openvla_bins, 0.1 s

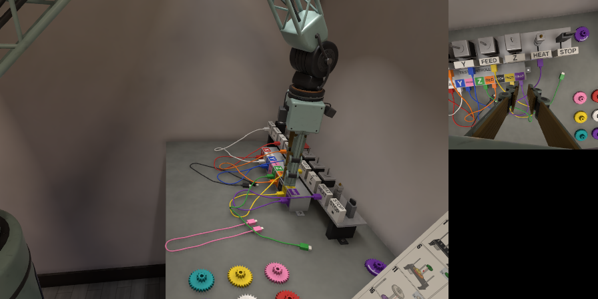R 193 75 867, -7 88 46, -9 46 -88, 26. Base. Camera 573, 8 -89 -45

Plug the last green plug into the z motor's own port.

133 137 112 127 137 133 37 128 128 128
